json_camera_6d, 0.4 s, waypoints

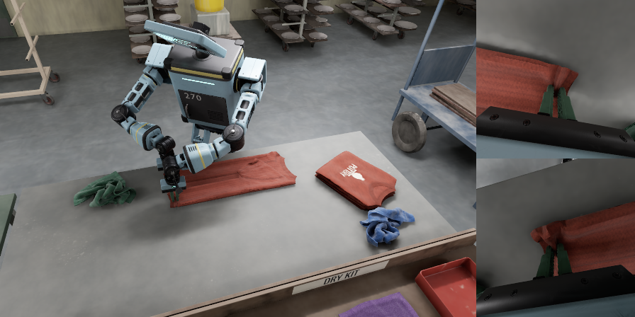R -347 95 1678, -2 76 65, 96 -17 22, 9. L -302 193 1567, -3 76 65, -96 15 -23, 10. Base. Camera 2004, 3 -75 -66
{"right": {"position": [-0.347, 0.095, 1.678], "rotation": [-0.280, -0.628, 0.726, 0.960, -0.169, 0.223], "gripper": 0.009}, "left": {"position": [-0.302, 0.193, 1.567], "rotation": [0.269, 0.635, -0.724, -0.963, 0.150, -0.226], "gripper": 0.010}, "base": [0.000, 0.000, 0.000]}

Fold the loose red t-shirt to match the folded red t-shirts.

{"right": {"position": [-0.342, 0.096, 1.680], "rotation": [-0.279, -0.630, 0.724, 0.960, -0.172, 0.221], "gripper": 0.006}, "left": {"position": [-0.297, 0.195, 1.571], "rotation": [0.276, 0.635, -0.721, -0.961, 0.164, -0.223], "gripper": 0.005}, "base": [0.000, 0.000, 0.000]}
